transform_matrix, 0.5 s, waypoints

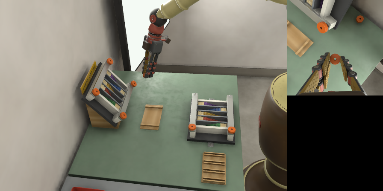R 744 -120 113, 23 20 -95, 69 -72 1, 27. Base. Camera 451 1081 1022, 20 -73 -65, -98 -19 -8
matrix: 0.688 0.690 0.226 0.744 0.661 -0.724 0.200 -0.120 0.301 0.012 -0.954 0.113; gripper: 0.027
base: 0.000 0.000 0.000

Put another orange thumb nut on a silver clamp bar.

matrix: 0.204 0.977 0.063 0.570 0.934 -0.213 0.286 -0.086 0.293 0.001 -0.956 0.116; gripper: 0.018
